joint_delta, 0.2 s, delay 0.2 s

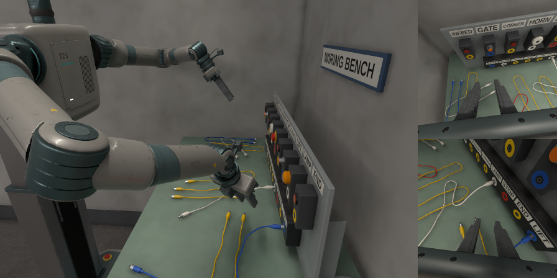R joints 72 39 -99 92 74 -35 1, 691 -110 107, 32 48 -81, 83 -56 0, 34. L joints 60 72 -57 124 58 -76 52, 611 406 321, 57 0 -82, 1 -100 1, 34. Torso joints 859. Base. Camera 667 -794 607, -13 91 -38, 99 12 -3

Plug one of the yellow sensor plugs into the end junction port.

R476461524401744460094500 L500500500500500501500500 B500500500
